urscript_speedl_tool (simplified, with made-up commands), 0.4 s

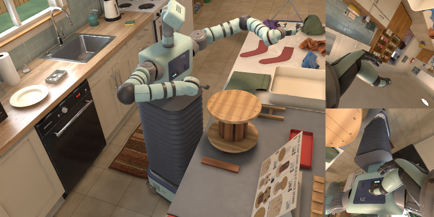R 50 849 1323, 22 2 97, -45 89 9, 48, tips 13 9 105, 18 70 106, 3 70 105. L 648 727 1633, 36 -16 92, -93 -15 34, 48, tips 13 -9 104, 18 -70 105, 4 -70 105. Base. Camera 1234, -7 60 80, 99 11 0

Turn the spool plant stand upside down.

right: speedl(in_tool([0.108, 0.056, -0.058, 0.85, 0.43, 0.80]), a=5)
right: rq_move(100)
right: set_thumb([0.000, 0.000, 0.000])
right: set_index([0.000, 0.000, 0.000])
right: set_middle([0.000, 0.000, 0.000])
left: speedl(in_tool([-0.103, -0.110, -0.152, 0.19, -1.25, 0.00]), a=5)
left: rq_move(103)
left: set_thumb([0.000, 0.000, 0.000])
left: set_index([0.000, 0.000, 0.000])
left: set_middle([0.000, 0.000, 0.000])
set_base([0.000, 0.000, 0.000])
